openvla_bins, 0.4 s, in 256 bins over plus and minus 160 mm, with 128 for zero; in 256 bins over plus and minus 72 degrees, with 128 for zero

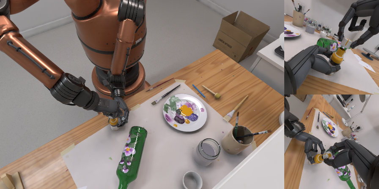R -117 76 701, -1 58 82, 100 -3 3, 18, tips 13 24 104, 20 55 105, 5 54 105, -8 37 47. L -116 117 764, -45 85 -28, -89 -38 27, 28, tips 13 -19 104, 20 -59 105, 6 -60 105, -8 -36 47. Camera 1490, 0 -58 -82

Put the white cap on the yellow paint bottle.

127 130 131 128 128 128 10 128 128 128 128 128 128 128 128 128 128 128 128 128 128 128 128 128 128 43 128 128 128 128 128 128 128 128 128 128 128 128
